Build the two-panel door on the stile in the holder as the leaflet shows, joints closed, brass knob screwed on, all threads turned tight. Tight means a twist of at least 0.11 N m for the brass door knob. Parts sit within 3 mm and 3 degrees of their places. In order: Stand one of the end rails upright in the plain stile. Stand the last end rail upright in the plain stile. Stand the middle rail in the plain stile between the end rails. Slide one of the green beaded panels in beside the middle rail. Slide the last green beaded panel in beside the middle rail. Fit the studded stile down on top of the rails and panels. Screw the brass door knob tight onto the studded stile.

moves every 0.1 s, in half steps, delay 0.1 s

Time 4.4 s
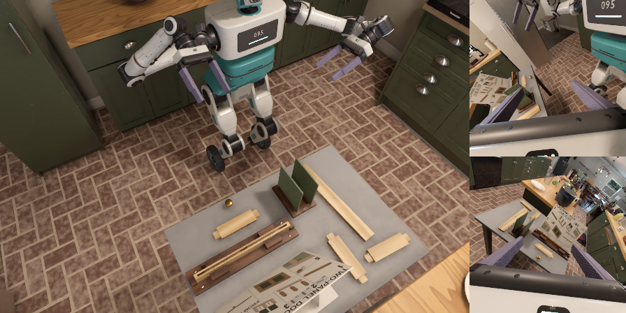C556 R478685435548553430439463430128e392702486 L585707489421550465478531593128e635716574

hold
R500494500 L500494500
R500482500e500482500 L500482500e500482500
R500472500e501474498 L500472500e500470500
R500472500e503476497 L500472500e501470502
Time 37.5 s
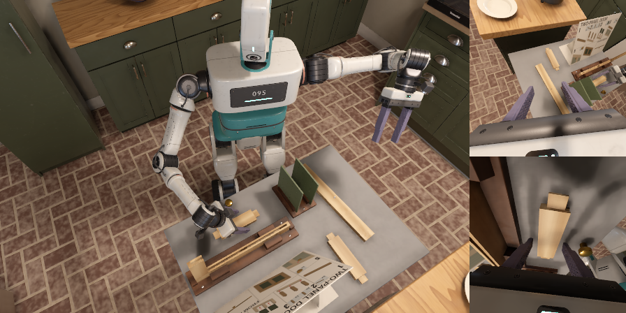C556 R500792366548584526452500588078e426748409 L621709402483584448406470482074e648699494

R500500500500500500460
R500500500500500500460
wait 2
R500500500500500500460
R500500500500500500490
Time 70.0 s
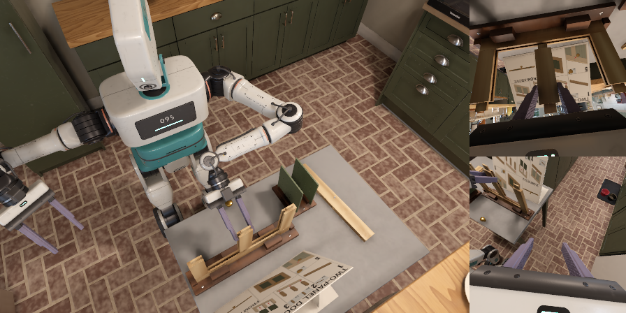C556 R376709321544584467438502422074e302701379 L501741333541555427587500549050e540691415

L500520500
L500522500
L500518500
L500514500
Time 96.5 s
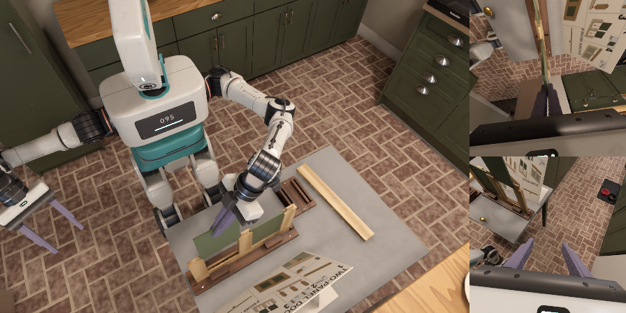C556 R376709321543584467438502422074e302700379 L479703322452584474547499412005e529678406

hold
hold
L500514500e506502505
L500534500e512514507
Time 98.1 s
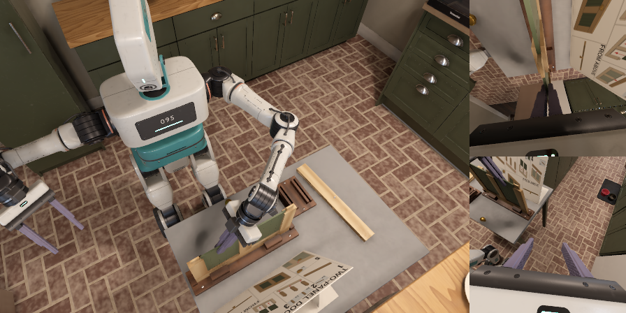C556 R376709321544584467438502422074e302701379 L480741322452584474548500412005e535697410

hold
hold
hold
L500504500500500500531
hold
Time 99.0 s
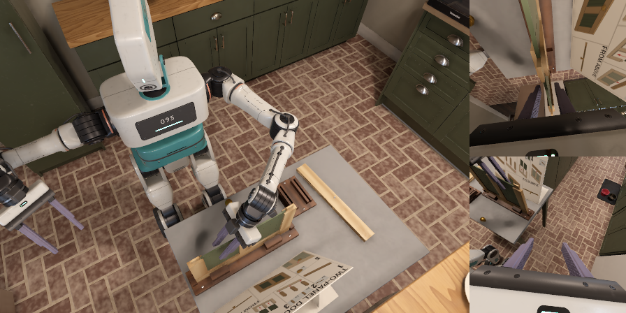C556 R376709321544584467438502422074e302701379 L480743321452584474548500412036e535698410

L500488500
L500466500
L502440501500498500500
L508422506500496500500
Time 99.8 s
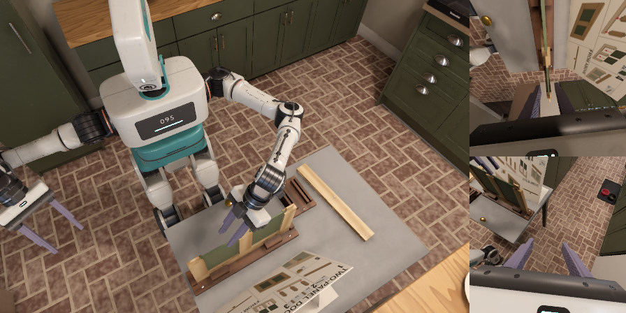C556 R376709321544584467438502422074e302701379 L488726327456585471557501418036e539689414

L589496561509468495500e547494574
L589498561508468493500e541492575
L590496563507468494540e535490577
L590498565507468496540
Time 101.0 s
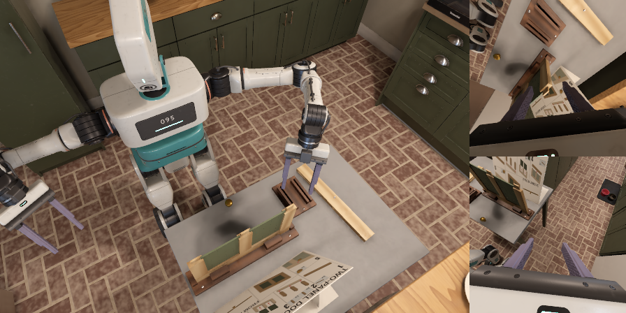C556 R376709321544584467438502422074e302701379 L547726367491591459598500478078e558688464

L571544548498468499500
L566556545497468497500
L563566542497468497500
L560576539495468497500
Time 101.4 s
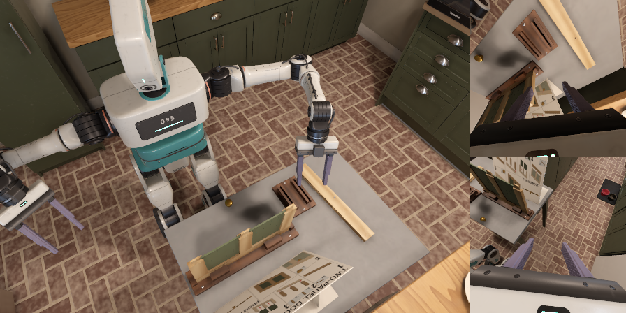C556 R376709321544584467438502422074e302701379 L562737378503590456600498502078e557693479

L555582536493468498500
L553586536493468498500
L553588536493468498500
L552588535494468500500
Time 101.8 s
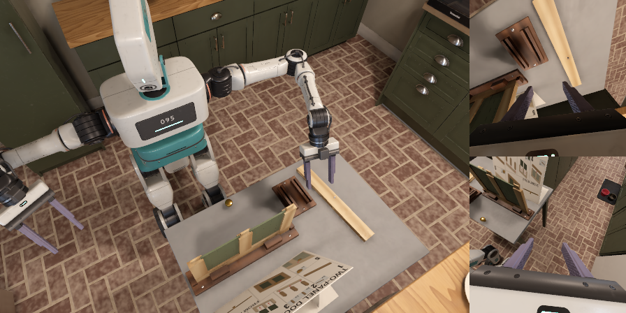C556 R376709321544584467438502422074e302701379 L575755386515588454596498527078e554696490

L552586535492468500500
L553588536491468498500
L546578534493472498500
L537558527495478497500
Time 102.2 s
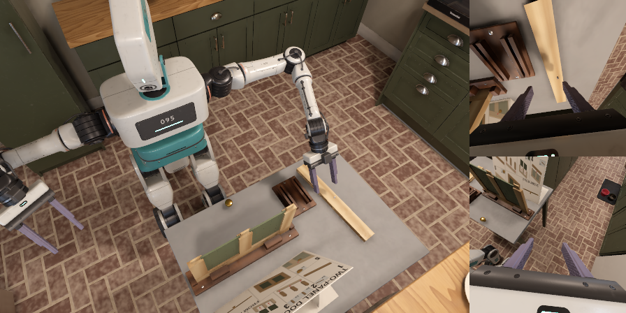C556 R376709321544584467438502422074e303701379 L586774393526585454587500549078e552697495

L522536517498488499500
L508514506
L502502499500498500500
hold
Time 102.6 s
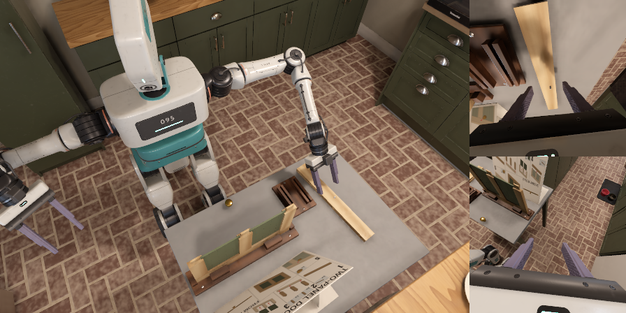C556 R376709321544584467438502422074e303701379 L590781396530584455583500556078e552698495

hold
hold
Re497494505 L500518500e505492488
L500536500502500499500
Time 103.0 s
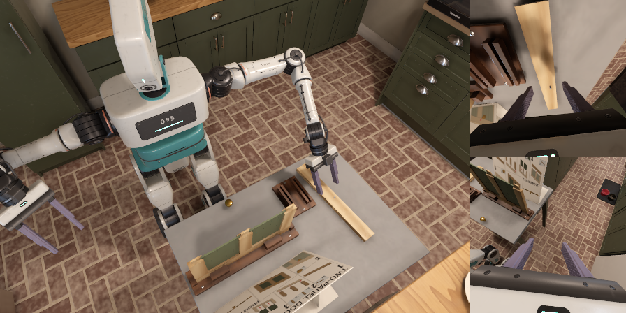C556 R376709321544584467438502422074e303701379 L590781396530584455583500556078e552698495

L500544500
L498544501
L498530501
L500520500
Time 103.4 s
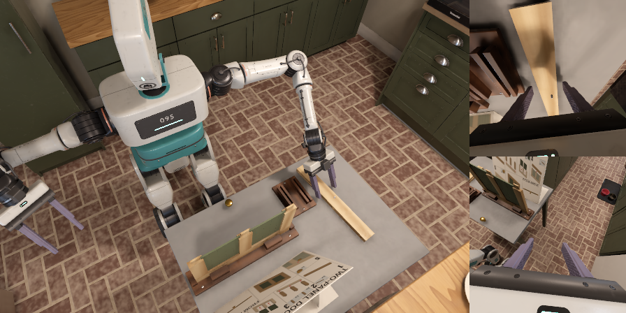C556 R376709321543584467438502422074e302700380 L590790396531584456583500556078e554698491

hold
L500502500
hold
L500500500500500500460
L500500500500500500460
L500500500500500500460
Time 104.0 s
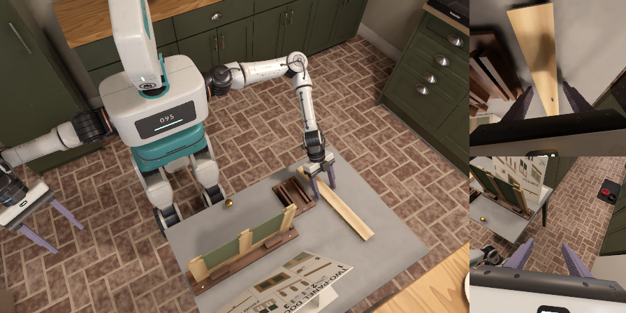C556 R376709321544584467438502422074e302700379 L590792396531584456583499556078e554699490

hold
L500500500500500500460
L500500500500500500490
L500494500500500500490
L500484500500500500490
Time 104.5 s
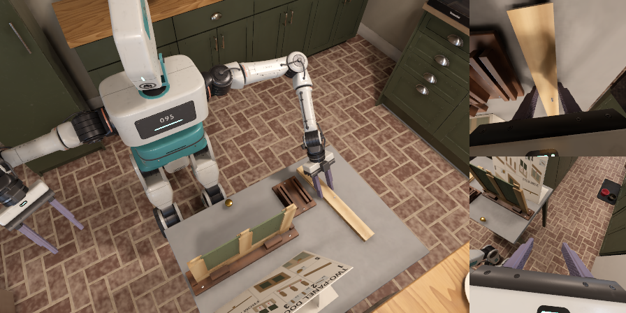C556 R376709321544584467438502422074e302700379 L590792396531584456583499556050e554699490

L500466500
L500446500
L499444498
L499458498
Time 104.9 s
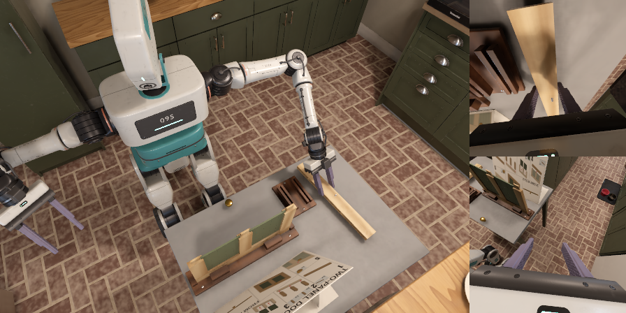C556 R376709321543584467438502422074e302700379 L590785396530584456583499556050e553698493

L502476499
L500490500
L500496500
hold
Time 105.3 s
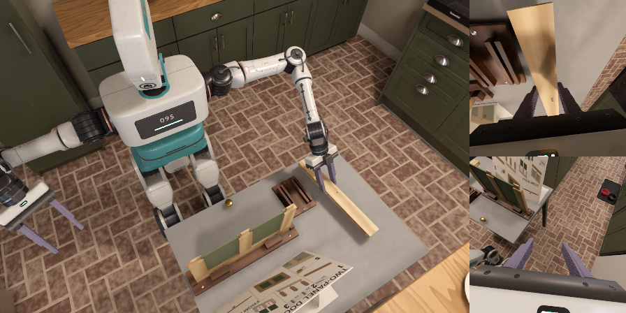C556 R376709321543584467438502422074e302700379 L590779396530584456583500556050e553696494

hold
L494482493496506495500
L486462488495512489500
L475440480494520485500
L469426474492526481500
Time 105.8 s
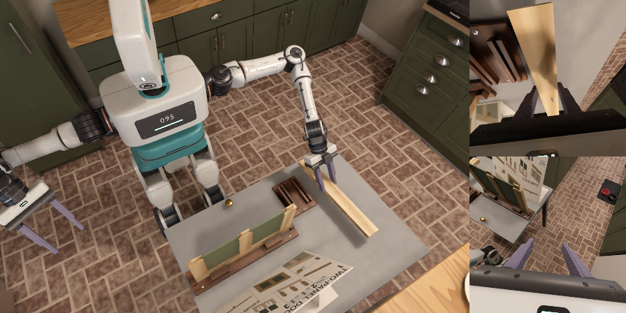C556 R376709321543584467438502422074e302700379 L588776395532582453585497552050e552696496

L467418472492530479500
L464416471490530480500
L464418471490530480500
L464418471491528478500
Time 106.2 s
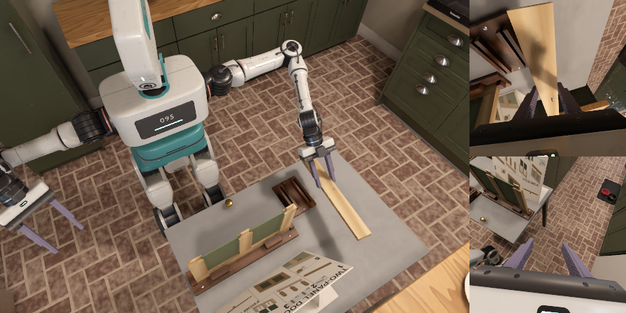C556 R376709321543584467438502422074e302700379 L581759389531575441593487533050e549694501

L464418471492528479500
L465418473490528480500
L463416473490530480500
L462418472490530480500
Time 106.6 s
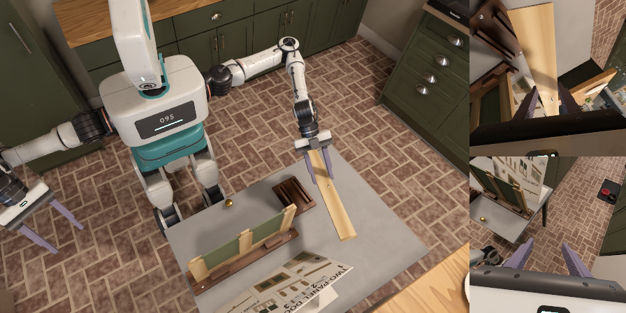C556 R376709321543584467438502422074e302700379 L573741383528566430595473514050e548692505

L462422470489528478500
L459428468489528478500
L456438465491526478500
R502498499 L453446460489524476500
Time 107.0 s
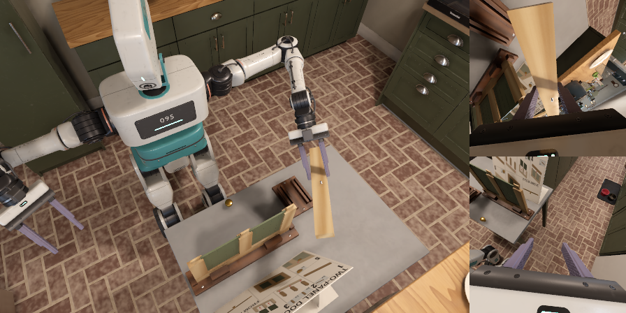C556 R376709321543584467438502422074e302700379 L564724376521557421591459495050e547692505

R516488499501494502500 L449454455489524476500
R537476499501484502500 L446462451488524474500
R562460498501476504500 L442472446486522475500
R579450497502470506500 L441482442486522475500
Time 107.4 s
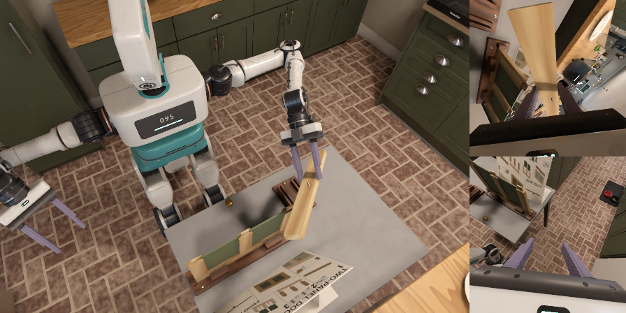C556 R380706321544584470442502419074e303696376 L553714367516547413579442483050e550693499

R587446497502466506500 L439490441486520473500
R589450497501464504486 L436494440485520471500
R591460496501464502500 L432494441485520471500e519508438
R593468497501466502500 L430494441486518473500e518510434
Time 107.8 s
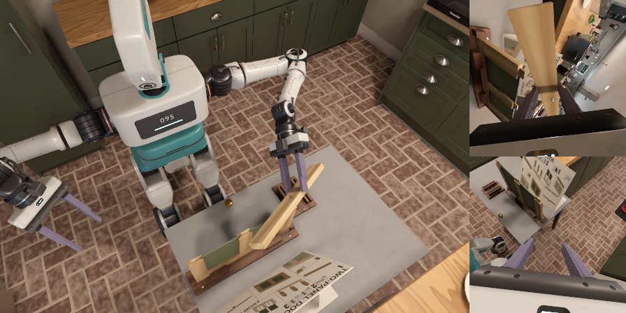C556 R398695320546587483464501407074e313678364 L540712354511535407562425479050e555695488

R595478497500466500500 L430496446483516472500e513516431
R599486496499466498500 L429498450483516472500e509522431
R601492497499466498500e577460463 L426496455483516472500
R603498496499466498500e583466465 L425498458483514470500
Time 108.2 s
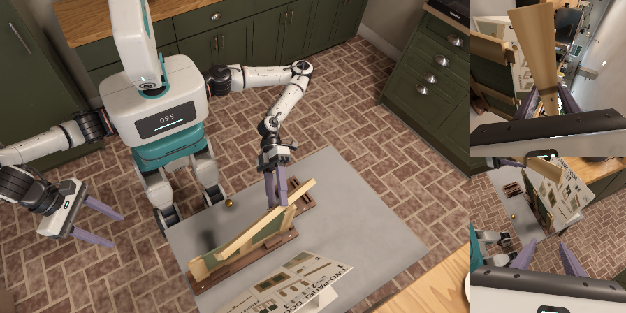C556 R419690319548587496490501401060e329666354 L524711342505523403542411481050e558699473

R603502494499466498500 L422498461483512470500
R603504494499466496500 L418498464483512470500
R603504496500466494500 L417498466483512470500
R601504497500466494500 L420500470483512472500
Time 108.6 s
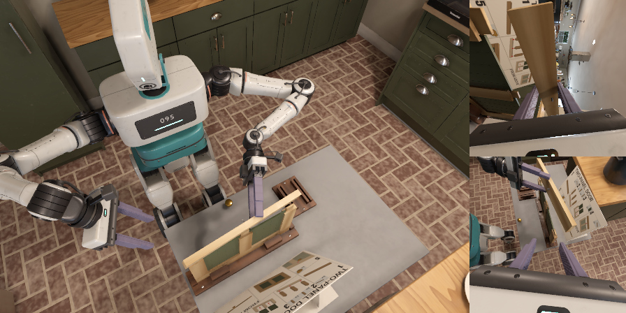C556 R442690318548587509516502401060e349660346 L507711333499510401519402490050e557706457

R601506495500466494500 L434500476485510477500e484522446
R597510496500468492500 L454500485489506484500e489510462
R577522498498476494500 L477498492493504492500e492508481
R551532497499484496500 Le497506497
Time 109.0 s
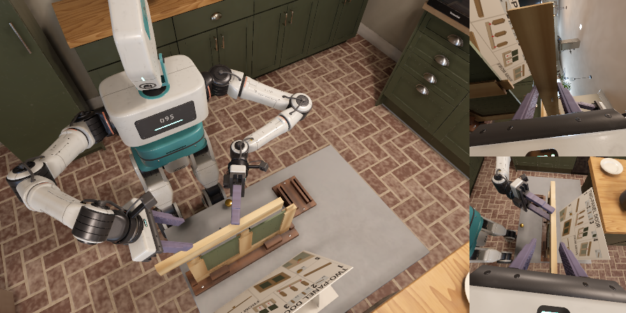C556 R464692317548585523541501409060e373661341 L493711328494501400501400499050e554711445

R526534496499492496500
R508530498
R498518499 L498498501
hold
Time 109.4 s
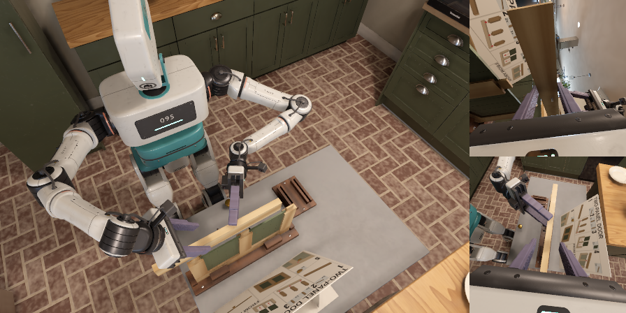C556 R471699317548584526548500413060e380665339 L492711328493500400499400500050e554712444

hold
hold
R498512501
R498528501
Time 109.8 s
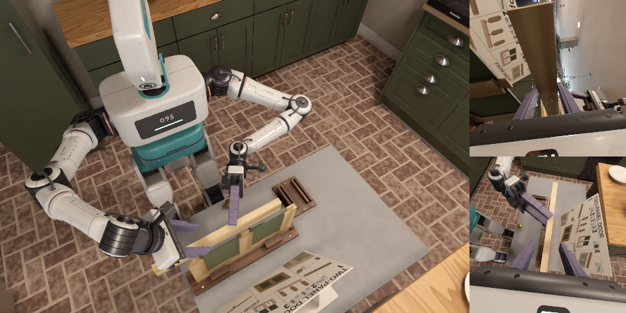C556 R471700317548584526548500412060e379665339 L492711328493500400499400500050e554712444

R498536499
R499536498
R500536500
R500534500
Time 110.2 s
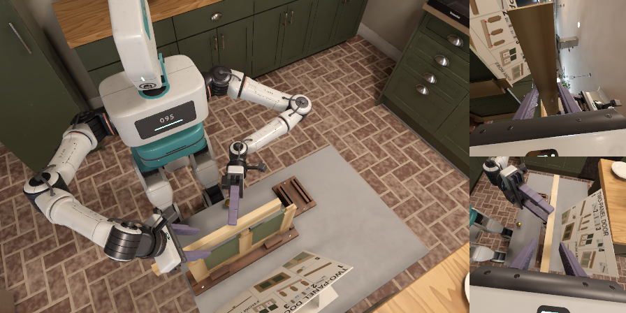C556 R471707316548584526548500412060e377669338 L492711328493500400499400500050e554712444

R498524501
R500516500
R500508500
hold
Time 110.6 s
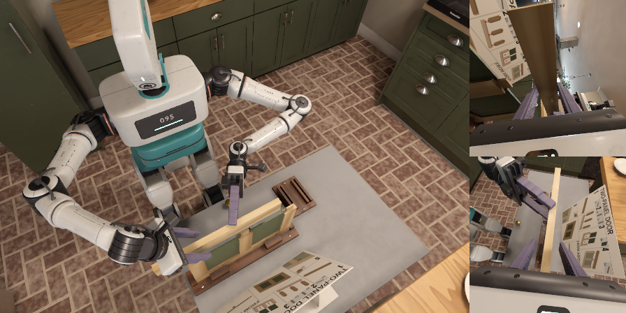C556 R471712316548584526548500412060e375671337 L492711328493500400499400500050e554712444

hold
R500498500499502498460
R500498500499500498460
R500498500500500500460
hold
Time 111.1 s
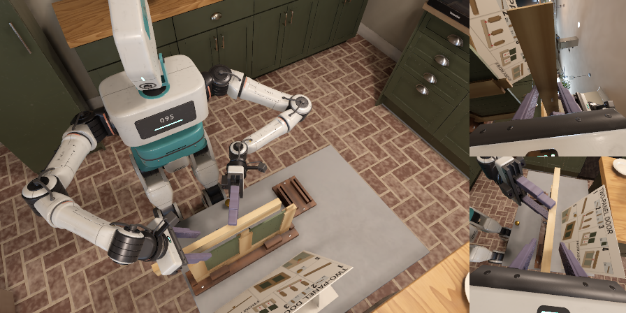C556 R471712316549584526548499412060e375671337 L492711328493500400499400500050e554712444

hold
R500500500500500500460
hold
hold
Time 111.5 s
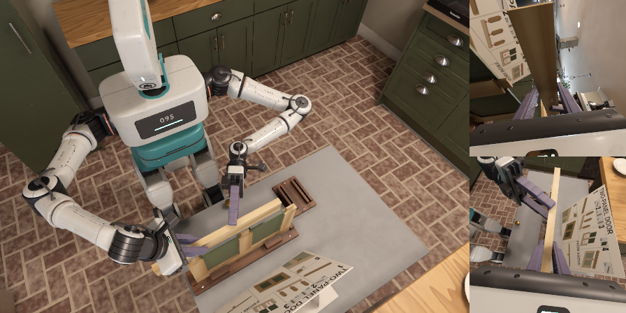C556 R471712316548584526548500412020e375671337 L492711328493500400499400500050e554712444

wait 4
L500500500500500500528
hold
hold
hold
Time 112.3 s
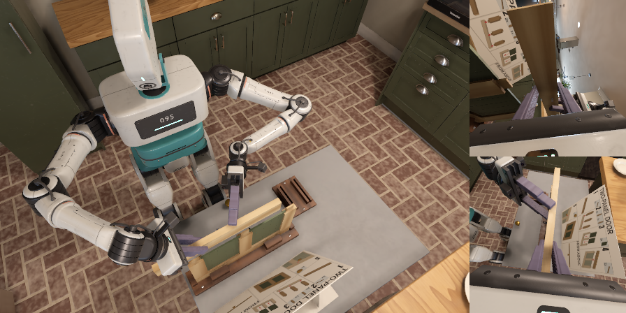C556 R471712316548584526548500412019e375672337 L492711328493500400499400500053e554712444

hold
hold
L497500511
L490500530
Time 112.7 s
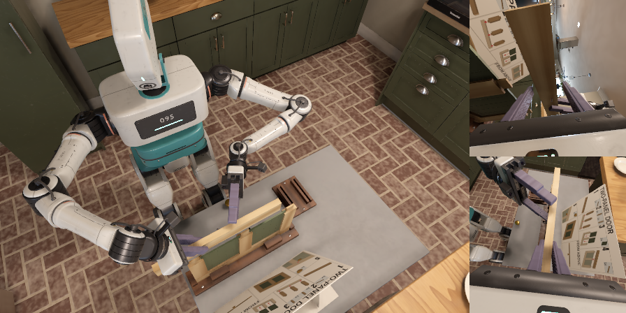C556 R471713316548584526548500412019e375671337 L492711328493500400499400500078e554712444

L490502551
L496504570
R515504508e507494502 L517508578
R540514522500500500500 L546514572
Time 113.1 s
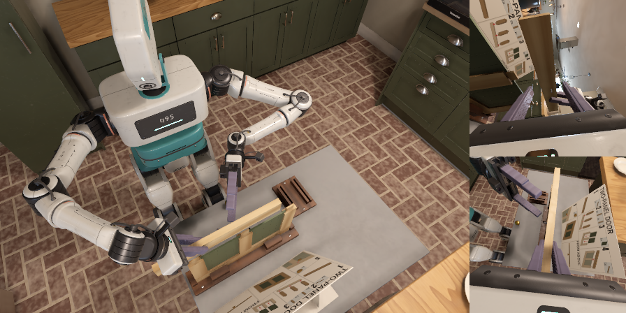C556 R471713316548584526548500412019e375671337 L491712340493500400499400500078e555712451

R565524535 L571518564
R580530545 L580520560
R566532541 L578520560
R537536525 L579518562
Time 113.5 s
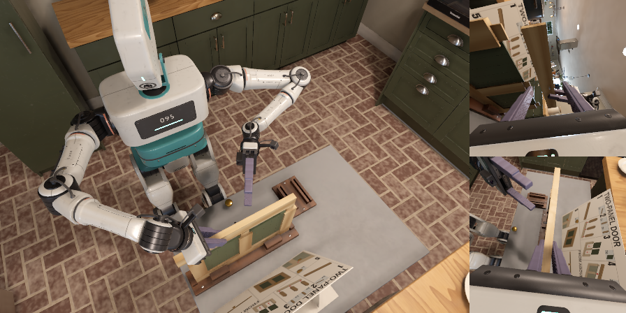C556 R485718324547584526548500412019e384672337 L506716354493500400500400500078e557707477

R513530509 L578518560
L578520560
L580520560
L581520561e462460561
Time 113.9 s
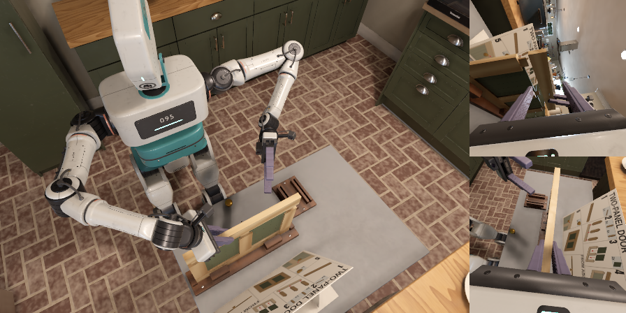C556 R488723326548584526548500412019e387674337 L523720368493500400499400500078e550693499

L568518553e469468545
L549512540e479474529
L528508525
R500500500 L511502509
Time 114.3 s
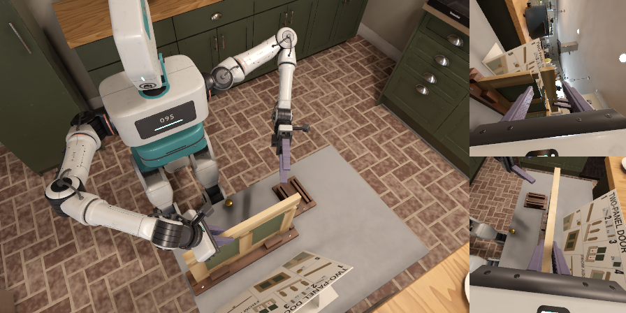C556 R488723326548584525548500412019e387674337 L537724378493500400499400500078e544685509

L502500501
hold
hold
R500504500502498499500
R500510500
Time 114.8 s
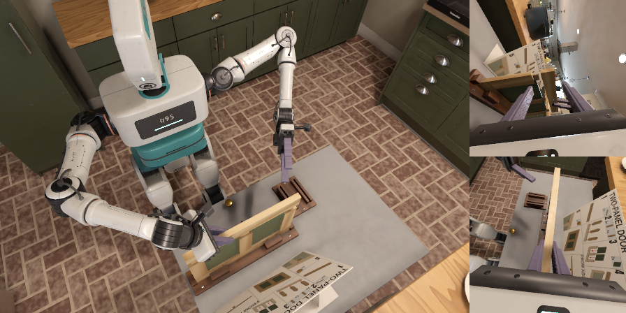C556 R488723326548584526548500412019e387674337 L538724379493500400499400500078e543685510

R500514500
R500514500
R500514500
R500516500
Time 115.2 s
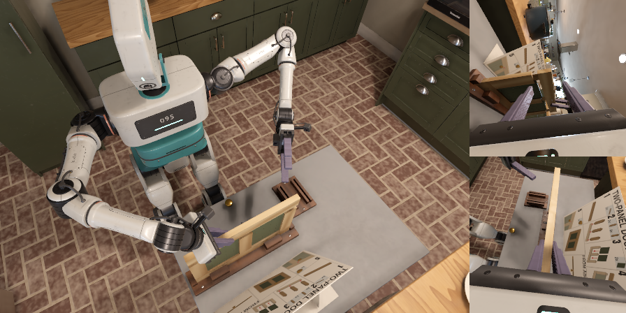C556 R488727326547584526548500412019e387676337 L538724378493500400499400500078e543685510

R498520501
R498522501
R500518500
R500512500
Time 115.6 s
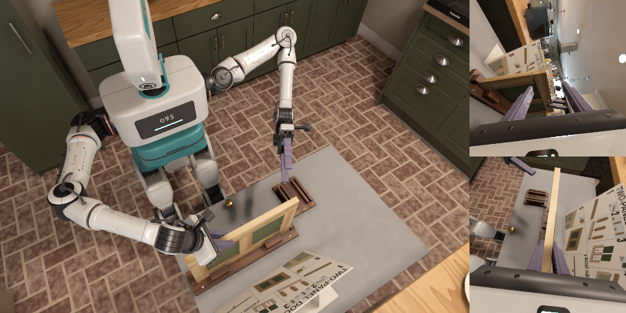C556 R488731326547584526548500412019e386678336 L538724378493500400499400500078e543685510

R500506500
hold
hold
L507498496507500494500
L514496490511500486482
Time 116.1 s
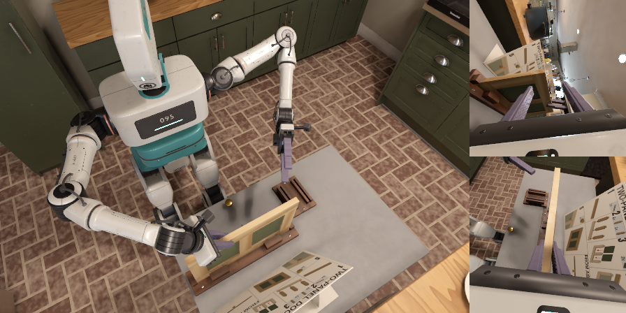C556 R488732326548584526548500412019e386679336 L538724379493500400499400500078e543685510

L509496483517502478500
L501498477521506473500
L489498470523508472500
L477502465523508472500
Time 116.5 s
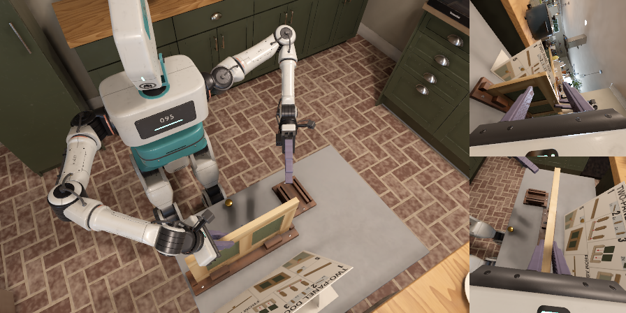C556 R488732326548584526548500412019e386679336 L539723375491513401484402489070e543684510

L469502465523510472500
L469504465522510470500
L469506465522510470500
L471504467523510472500
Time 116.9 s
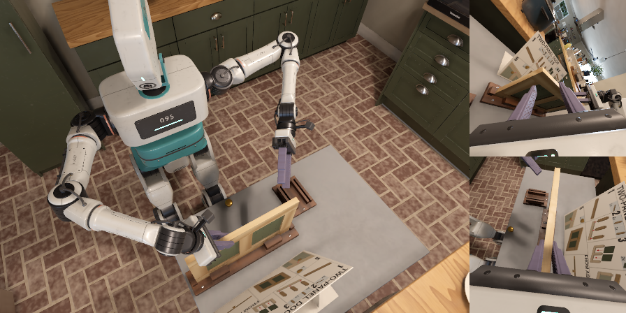C556 R488732326548584526548500412019e386679336 L533724368489532406462411474060e547689505

L471506471523512472500
L471510473523512472500
L471516479524514474500
L469522486522516477500
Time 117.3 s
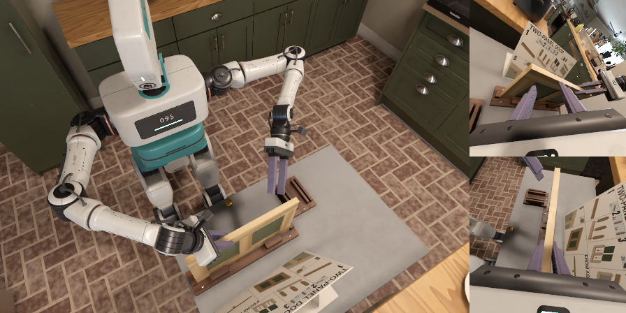C556 R488732326548584526548500412019e386679336 L526725361490549414442427465060e554696491

L467528495522518477500
L467534501523520479500
L465542508523522481500
L463548515522522483500
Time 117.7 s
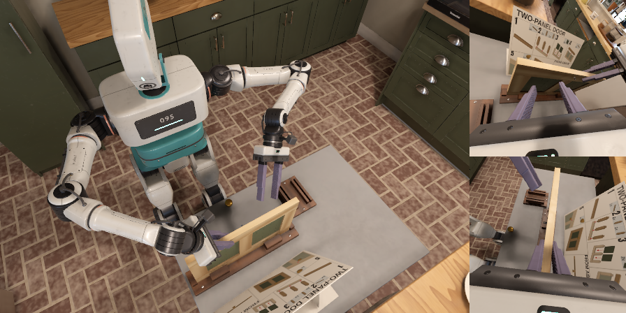C556 R488732326548584526548500412019e386679336 L519730359489565425425445463060e557701478

L463554522523524485500
L462556526523526485500
L462558526523528485500
L462558528523528485500
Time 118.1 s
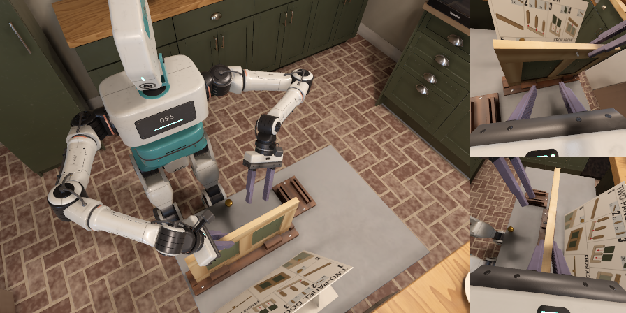C556 R488732326548584526548500412019e386679336 L511742364486578439413461470060e558704469

L464556527523526487500
L464556527523526487500
L464556527523526485500
L465556529523526485500
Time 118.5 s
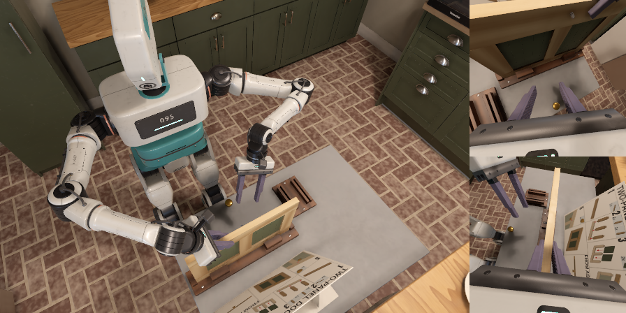C556 R488732326548584526548500412019e386679336 L503754370484589457405475484060e557707459

L467554529525526484500
L466554527525526484500e486512438
L466554527523526485500e485510442
L467554529523526485500
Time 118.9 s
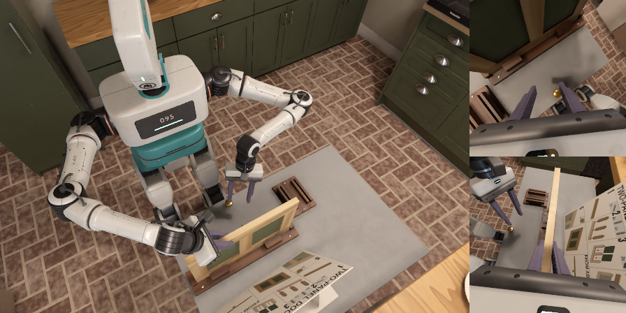C556 R488732326548584526548500412019e386679336 L496766376488596476401488500060e555710447

L467554529523528485500
L468552526521526487500
L475542522517520489500
L482528516512514492500
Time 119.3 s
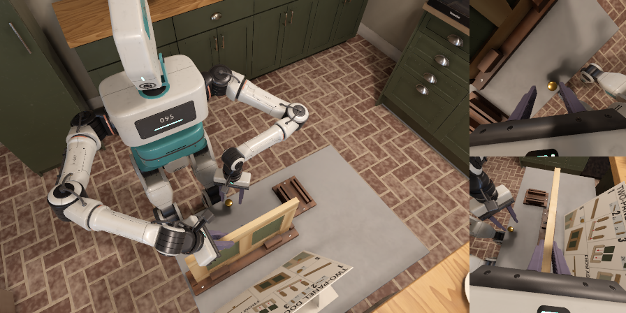C556 R488732326548584526548500412019e386679336 L488778382496600494402498519060e549714434

L490514507507508496500
hold
L500500500
hold
